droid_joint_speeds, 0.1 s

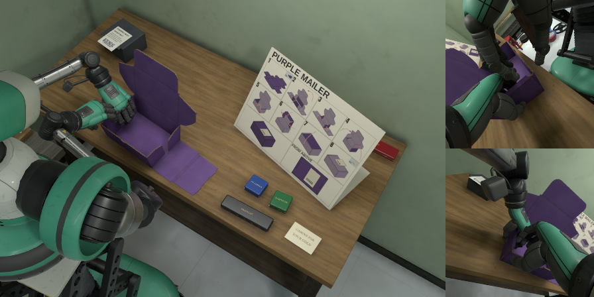R joints 29 -1 -72 93 -27 -97 85, 408 107 899, 28 -1 -96, 91 -30 27, 34, tips 15 23 124, 21 71 125, 4 72 125, -13 72 122, -28 74 109. L joints 44 21 -46 62 79 -83 -90, 475 96 828, 0 -1 -100, 35 94 -1, 12, tips 15 -37 122, 21 -65 124, 4 -64 124, -13 -63 121, -27 -64 109. Torso joints 347. Base. Camera -241 -602 2103, 50 22 -84, 41 -91 0

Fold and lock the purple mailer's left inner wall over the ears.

[0.16, -0.01, -0.33, -0.18, -0.23, -0.08, 0.28, 0.76, -0.010, -0.167, 0.050, 0.010, 0.084, 0.020, 0.000, 0.022, 0.012, 0.000, 0.000, 0.000, 0.000, 0.000, 0.000, 0.01, 0.01, 0.00, 0.01, 0.01, -0.01, 0.00, 1.00, 0.001, -0.002, 0.010, 0.002, 0.021, -0.001, 0.001, 0.032, -0.010, 0.000, 0.024, 0.001, 0.000, 0.017, 0.000, -0.006, 0.000, 0.000, 0.00]
